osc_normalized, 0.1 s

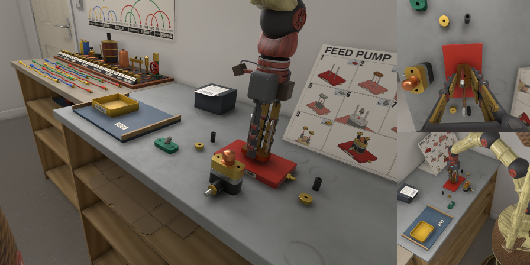R 691 44 912, 0 0 -100, 94 34 0, 35. Camera 312 -327 1194, 45 77 -45, 88 -48 6

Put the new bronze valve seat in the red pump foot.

[0.000, -0.002, -0.018, -0.001, 0.004, 0.006, 0.26]
